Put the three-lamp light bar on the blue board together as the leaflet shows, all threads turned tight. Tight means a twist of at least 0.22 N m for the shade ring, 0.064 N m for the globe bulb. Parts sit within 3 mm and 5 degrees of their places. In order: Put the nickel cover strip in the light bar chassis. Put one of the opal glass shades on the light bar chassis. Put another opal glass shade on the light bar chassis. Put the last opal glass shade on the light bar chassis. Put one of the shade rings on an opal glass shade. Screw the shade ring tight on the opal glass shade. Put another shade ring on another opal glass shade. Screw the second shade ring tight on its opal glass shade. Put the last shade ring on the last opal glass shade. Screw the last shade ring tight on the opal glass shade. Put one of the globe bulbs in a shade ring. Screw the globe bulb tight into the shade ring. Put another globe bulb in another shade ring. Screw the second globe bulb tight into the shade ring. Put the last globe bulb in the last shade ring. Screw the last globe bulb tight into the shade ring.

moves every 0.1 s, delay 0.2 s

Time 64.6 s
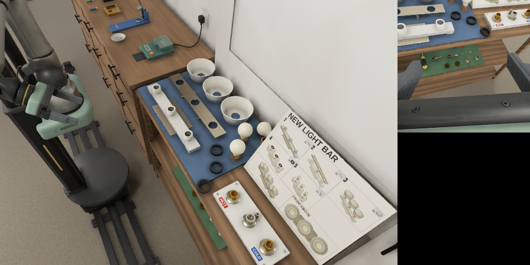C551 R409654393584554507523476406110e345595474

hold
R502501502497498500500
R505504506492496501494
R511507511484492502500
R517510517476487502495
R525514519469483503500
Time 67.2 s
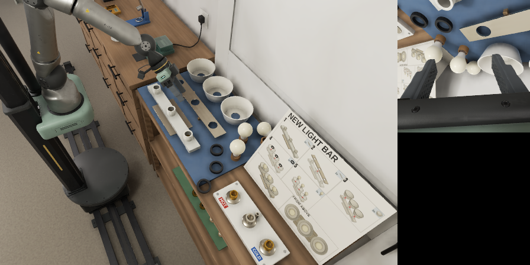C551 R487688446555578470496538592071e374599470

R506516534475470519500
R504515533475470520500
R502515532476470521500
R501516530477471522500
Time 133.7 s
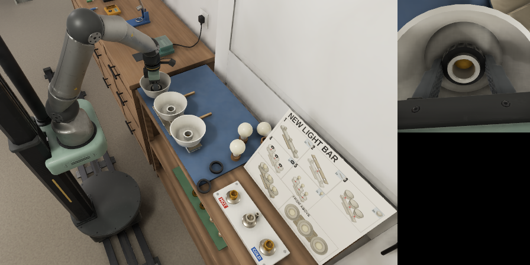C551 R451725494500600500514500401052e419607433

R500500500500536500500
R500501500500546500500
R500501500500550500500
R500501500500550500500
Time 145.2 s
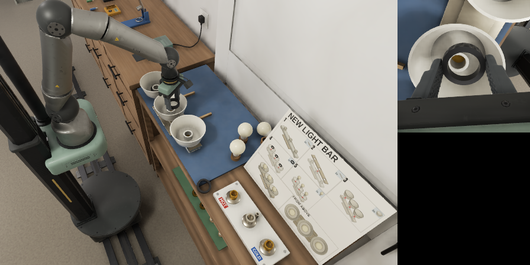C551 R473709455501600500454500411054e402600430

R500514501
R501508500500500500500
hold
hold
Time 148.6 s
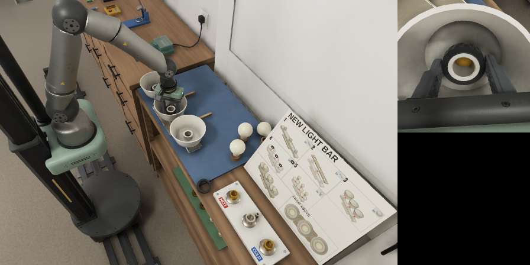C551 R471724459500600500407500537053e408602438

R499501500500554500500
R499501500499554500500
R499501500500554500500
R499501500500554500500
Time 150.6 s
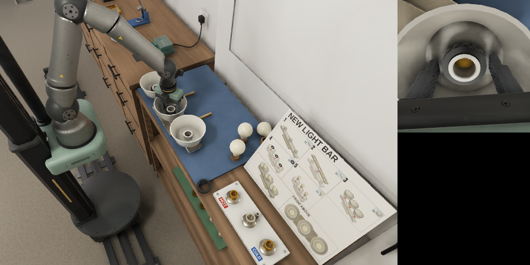C551 R470724459500600500590500456063e404603455

R500500500500461500500
R500500500500451501500
R500500500500447501500
R500500500500446500500
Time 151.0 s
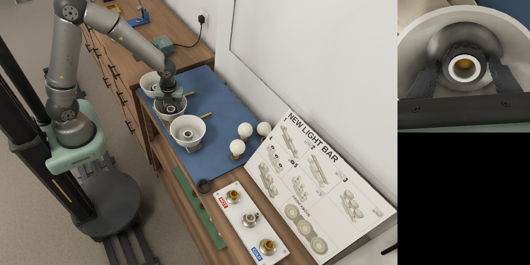C551 R470724459500600500600500502063e405603452

R500500500500446500500
R500500500500446500500
R500500500500446500500
R500500500500446501500
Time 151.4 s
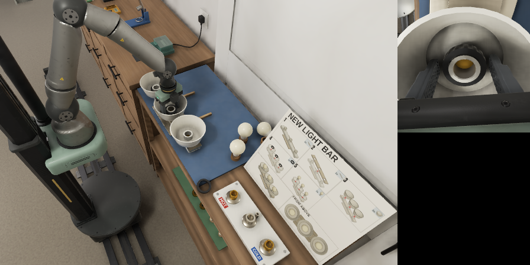C551 R470724459500600499566500575063e406603448

R501500500500446501500
R500500500501447500500
R500500500501447500500
R500500500500446500500
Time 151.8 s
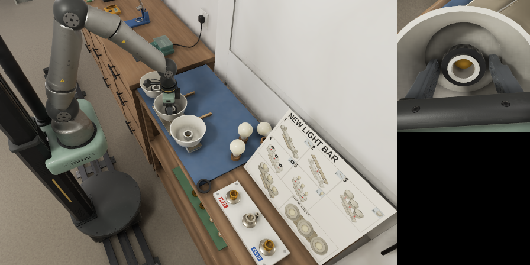C551 R471724459500600500488500599063e407602444

R500500500500446500500
R500500500500446500500
R500500500500446500500
R500500500500446500500
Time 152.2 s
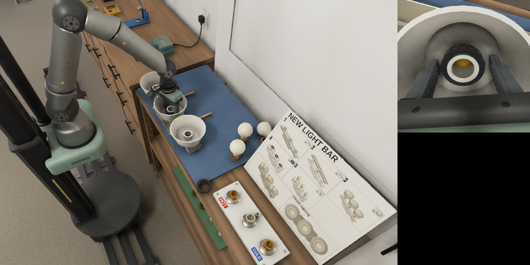C551 R470724459500600500419500558063e408602440

R500500500500446500500
R500500500500446500500
R500500500500447500500
R500500500500449500500
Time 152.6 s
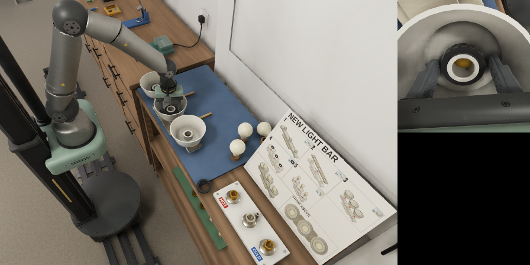C551 R470724459500600500402500479063e409603436

R500500500500463500500
R500500500500480500500
R500500500500492500500
R500500500500498500500
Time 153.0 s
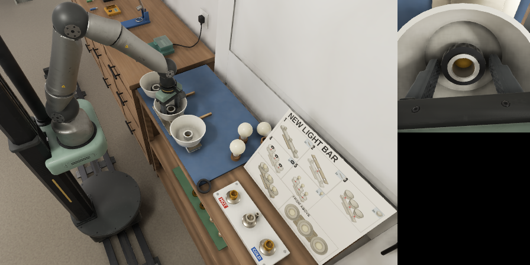C551 R470724459500600500435500424063e410603433

hold
R500500500500500500480
hold
hold
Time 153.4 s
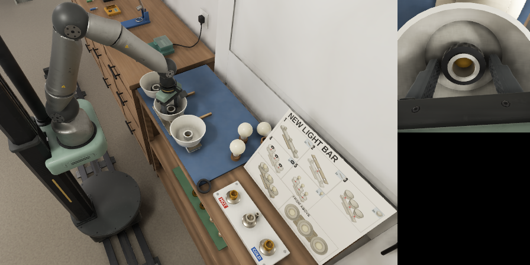C551 R470724459500600500438500421062e410603433

hold
R500500500500502500500
R500500500500513500500
R500501500500526500500
R500501500500539500500
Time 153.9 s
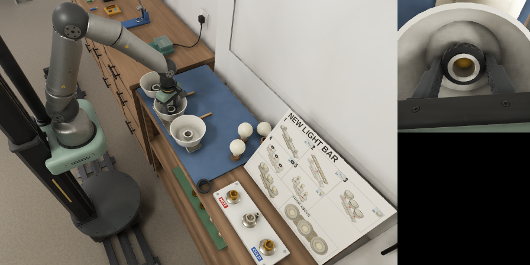C551 R470724459500600500438500422053e410603433

R500501499500549500500
R500501499500554500500
R499501499500555500500
R499501499500554500500
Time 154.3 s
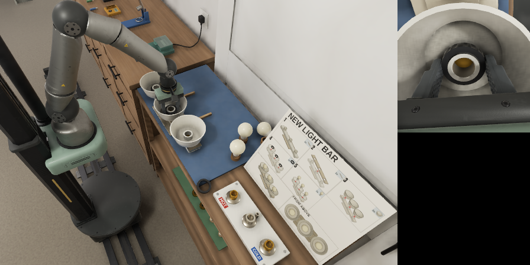C551 R471724459500600500405500467053e409603435

R499501499500554500500
R499501499500554500500
R499501499499554500500
R499501499499554500500
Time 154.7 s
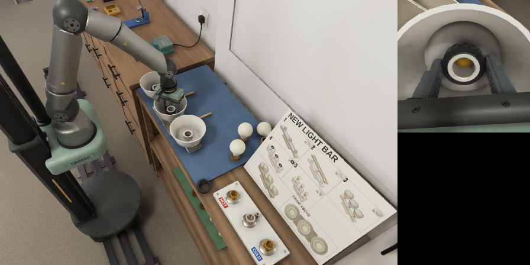C551 R471724459500600500413500549053e408602439

R499501500500554500500
R499501500499554500500
R498501500499554500500
R498501500499554500500
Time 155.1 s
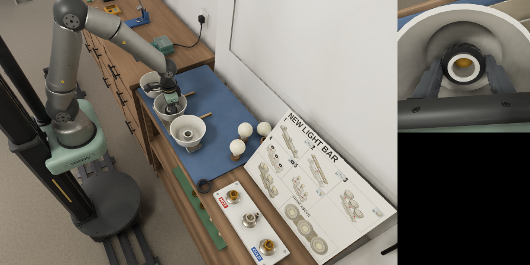C551 R471724459500600500477500597053e407602443

R498501500500554500500
R498501500500554501500
R499501500500554501500
R499501501500554500500
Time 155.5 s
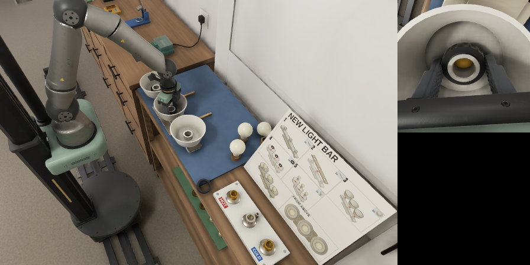C551 R471724458501600500557500582053e406603447

R499501501500554500500
R499501501500554501500
R499501501500551500500
R499501501500536500500
